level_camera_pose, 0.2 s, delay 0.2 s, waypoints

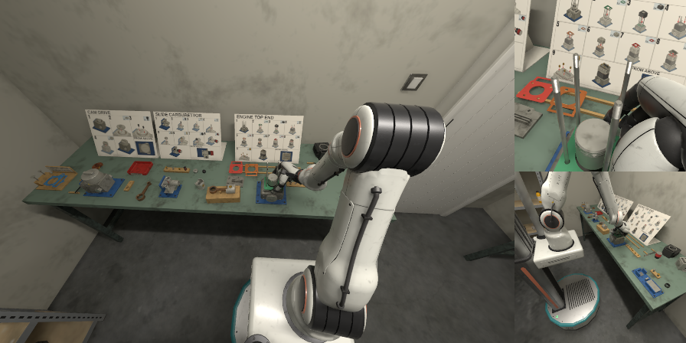R 88 732 551, -49 87 2, 6 1 100, 54, tips 22 14 177, 21 116 178, 9 62 97, -15 59 86, -31 57 78. Base. Head 3 49. Camera 1634, 0 76 65, 100 0 0
R522683388451587502506501600054t500500500i500500500m500500500r500500500l500500500 B500500500 E500500

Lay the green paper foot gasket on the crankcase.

R522683388450587503506500600053t499499500l501500500 B500501500
